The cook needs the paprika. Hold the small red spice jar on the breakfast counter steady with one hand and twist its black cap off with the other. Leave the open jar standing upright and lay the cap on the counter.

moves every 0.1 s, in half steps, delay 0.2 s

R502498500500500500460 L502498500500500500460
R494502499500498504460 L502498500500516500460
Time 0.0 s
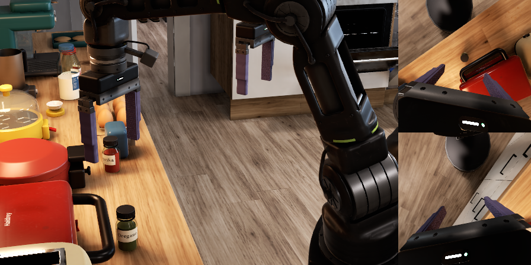C523 R532626620500600500446500416110e616552605 L460626531500600500446500416110e538553498

R482510500503496510460 L502498500500540500460
R468518499504492516460 L502498500500566500500e500500500
R449526497504486522461 L502500498500588500460
R438532498507484527500 L504500500500598500463e502500502
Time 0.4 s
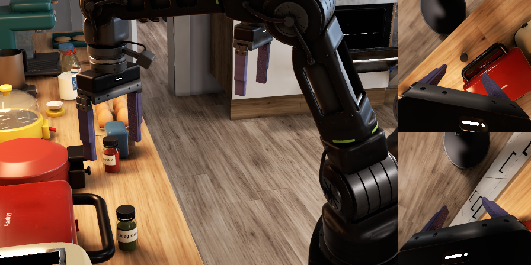C523 R529628620495600501448499414092e616552605 L460626531500600500429500429096e537553497

R432536499509484531500 L502498498500596500500
R429536497507482533500 L503500508500578500500
R429536497507482533500 L504506516500554500500e497500512
R430536499507482533500 L503512532500542502500
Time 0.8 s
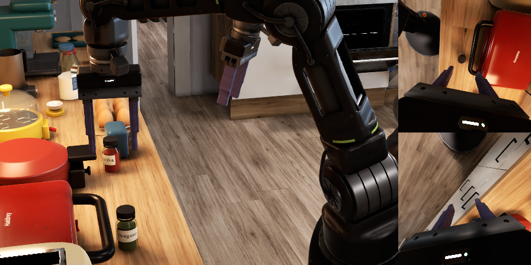C523 R515636620475597505460494408058e614552605 L460626531500600500400500493060e537553497

R430534499507482533500 L505516548500538502500
R429534497507482533500 L504520558500536500500
R429532497507482533500 L505526568500536500500
R431534497507484533500 L505528574500536500500
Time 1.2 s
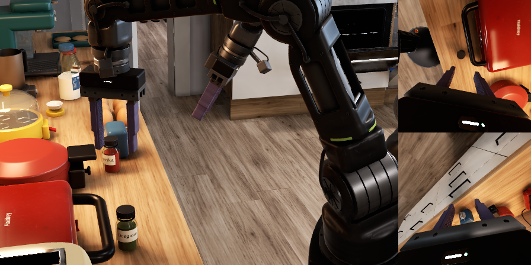C523 R500643620454589505473491404058e610552606 L461629538500600500403500523054e536554501

R431532495507482533500 L506528576500536500500
R433532495509482533500 L506528576502536500500
R435530496509484533500 L506526576502538502500
R439528494507484533500 L505524568500536502500
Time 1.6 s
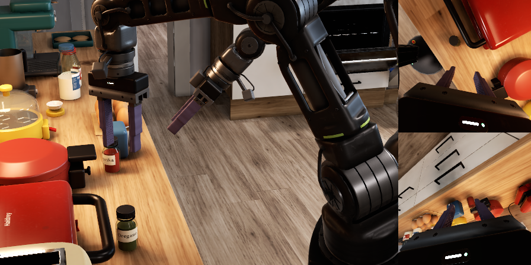C523 R482652619432573501491493401058e601555609 L461636557501600499415501553054e533557511

R441524494505484532500 L504522560500530500500
R451518493505486526500 L503518548502524500500
R467512493504490520500 L503512534502516502500
R483504496501494512500 L504504518502508502500
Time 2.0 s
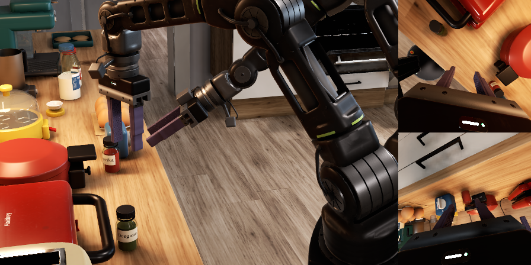C523 R469658618417556496504498400058e592565621 L462642571501600499431501573054e529561520

R496500498
R500500500500500502500
L502500498500500500500
R502498498
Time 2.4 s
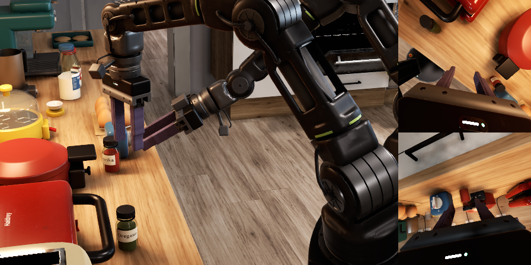C523 R465659617414550493508500400058e589571627 L462643575500600500436500577054e528563523

R494504497 L502498498500504500500
R479512496 L502498498500510500500
R459526494 L500498498500516500500
R441536492 L500498500500522500500e501502506
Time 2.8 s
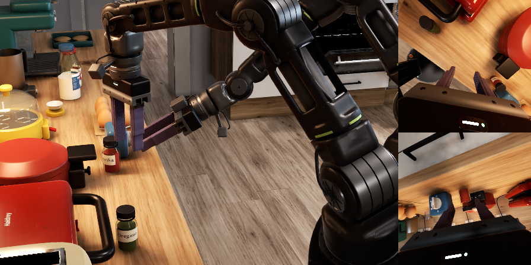C523 R464660617414550493508500400058e588571627 L462643575500600500438500578054e528563523

R435538490 L502498500500524500500
R439536492 L504498500500526500500
R451528495 L502498498500522500500
R465520495 L502498498500516500500
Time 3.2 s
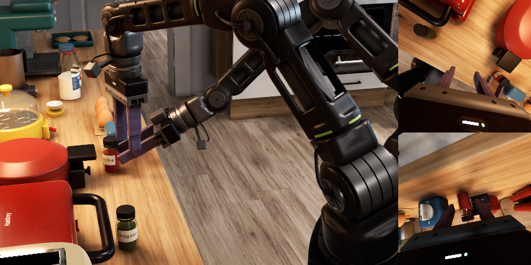C523 R450669616414550493508500400058e576579626 L462643575500600500452500588054e528563523

R482510498 L502498498500510500500
R494502499
hold
R502498500500500500460
